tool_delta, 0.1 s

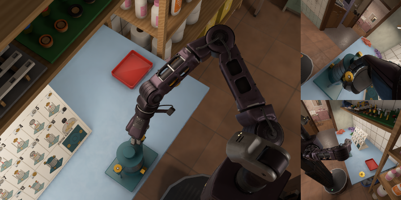R -27 1135 364, 0 100 0, -50 0 -87, 22, tips 14 20 104, 20 55 106, 5 54 105, -8 35 48, -18 34 43. Base. Camera 1305, 1 91 41, 100 -1 0

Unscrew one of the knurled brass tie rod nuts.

R500499499500500453485t500508498i498493498m500498499r500500500l500500500
